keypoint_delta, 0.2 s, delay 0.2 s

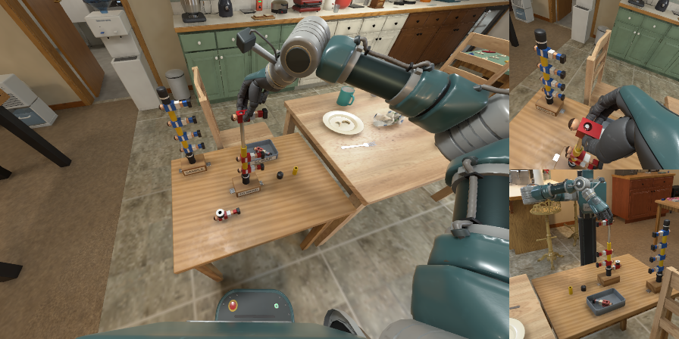R -30 275 422, -37 92 -13, -31 1 95, 18, tips 15 30 124, 23 63 125, 6 63 126, -10 43 56, -22 42 51. Base. Head 0 51. Camera 654, 0 78 62, 100 0 0

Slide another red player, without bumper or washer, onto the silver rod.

R500571499495499514505499485t501513496i499495498m500492497r500500500l500500500 B500500500 E500500
